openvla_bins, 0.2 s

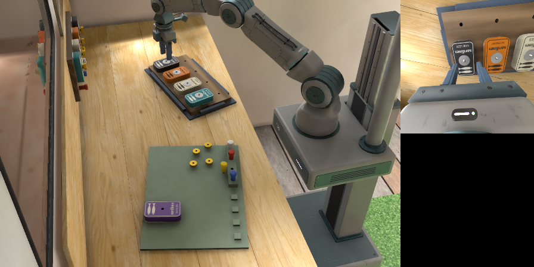R -140 -325 2004, 1 75 66, 51 57 -65, 44. Base. Camera 1174, -1 -75 -66

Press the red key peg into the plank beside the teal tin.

140 139 102 128 128 128 102 128 128 128
